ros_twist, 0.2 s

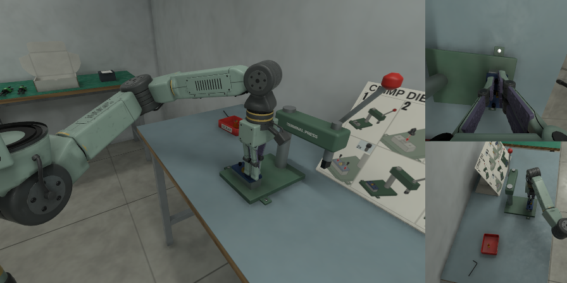R 655 -230 68, 0 0 -100, -98 22 0, 7. Base. Camera 211 -467 416, 67 58 -47, 65 -76 -1

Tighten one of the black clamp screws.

twist: {linear: {x: 0.001, y: 0.004, z: 0.000}, angular: {x: -0.03, y: 0.01, z: 1.98}}
gripper: {position: 0.014}
cmd_vel: {linear: {x: 0.000, y: 0.000}, angular: {z: 0.00}}
